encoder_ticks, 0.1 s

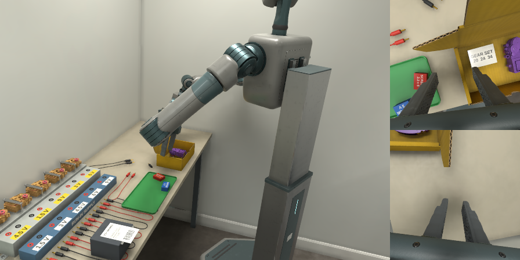R joints 60 17 -78 75 56 -75 -50, 697 -46 147, 18 10 -98, 93 29 20, 30. L joints 27 44 -59 120 35 -93 82, 461 248 111, 17 6 -98, 35 -94 0, 72. Torso joints 934. Base. Camera -668 1284 860, 62 -69 -38, -72 -69 7
2732,2242,1160,2905,2683,1199,1479,30,2357,2549,1382,3416,2448,993,2976,72,934,0,0,2048

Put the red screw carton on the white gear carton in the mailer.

2732,2241,1161,2903,2684,1199,1478,30,2309,2661,1375,3447,2460,1100,2910,69,934,0,0,2048
